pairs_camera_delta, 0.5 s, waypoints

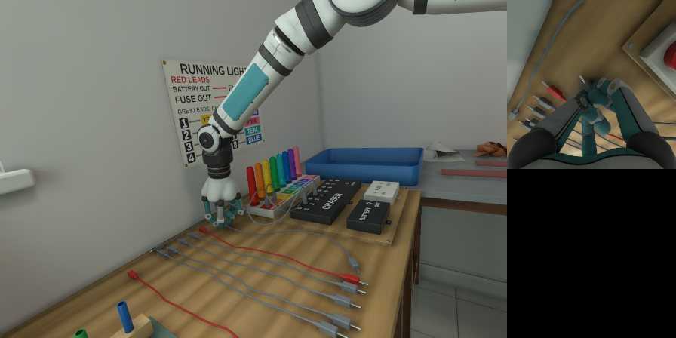R -81 154 687, 5 93 35, 62 25 -74, 19, tips 0 29 99, 12 -2 146, 11 -9 117, 0 -10 117, -11 -3 145. Base. Camera 319, -13 -96 -24

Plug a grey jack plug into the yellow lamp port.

position x=+1 y=+3 z=+0 rotation rx=+8.9 ry=-2.9 rz=+6.5 grip=-1 thumb thumb_x=+0 thumb_y=-1 thumb_z=+1 index index_x=-11 index_y=+1 index_z=-6 middle middle_x=-5 middle_y=+0 middle_z=-1 ring ring_x=+9 ring_y=-2 ring_z=-11 little little_x=+10 little_y=+1 little_z=-5 | base forward=+0 left=+0 turn_left=+0.0
